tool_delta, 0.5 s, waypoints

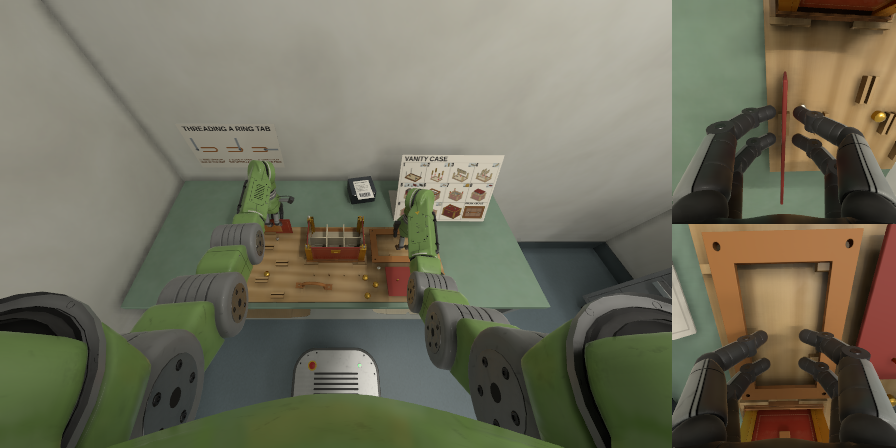R 268 808 459, 0 100 -1, 0 -1 -100, 34, tips 18 -25 146, 18 25 147, -18 25 146, -18 -25 146. L -248 766 532, -2 100 -5, 0 -5 -100, 18, tips 18 17 146, 18 -17 147, -18 -17 147, -18 18 146. Base. Head 0 56. Camera 873, 0 83 56, 100 0 0

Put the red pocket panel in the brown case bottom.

R500500500t500500500i500501500m500500500r500500500 L500499511501500500498t500499500i500503500m500504499r500498500 B500500500 E501500
